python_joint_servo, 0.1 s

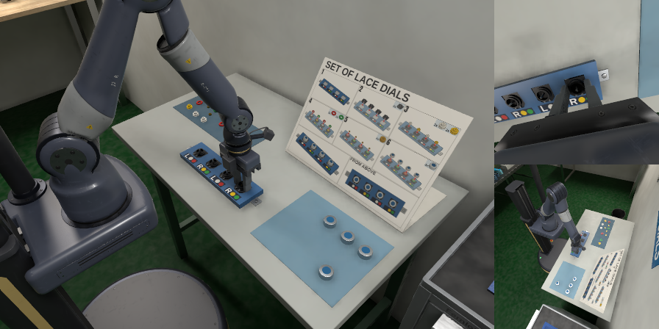R joints 20 43 109 1 28 -23, 399 -123 33, 1 1 -100, 2 -100 -1, 31. Torso joints 525. Base. Camera -6 -703 710, 45 61 -65, 77 -63 -6
arm.servo_j([0.356, 0.752, 1.898, 0.022, 0.488, -0.396])
arm.gripper.move(0.031)
torso.move(0.525)
base.move(0.000, 0.000, 0.000)

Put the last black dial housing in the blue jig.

arm.servo_j([0.355, 0.762, 1.896, 0.022, 0.479, -0.397])
arm.gripper.move(0.027)
